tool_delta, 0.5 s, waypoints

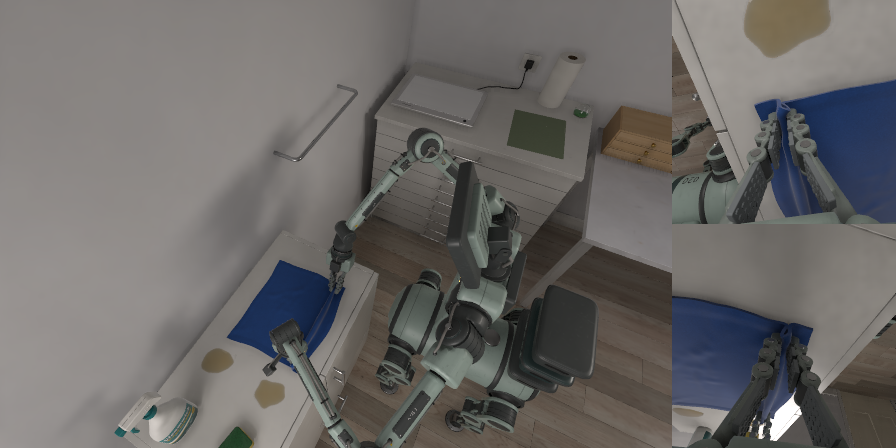R -18 1077 531, -14 95 -28, 89 0 -45, 8. L -139 1079 287, 0 100 0, -90 0 44, 8. Camera 1901, -1 80 60, 100 1 0

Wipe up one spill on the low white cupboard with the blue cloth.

R472501512502498499497 L530501503500501501497
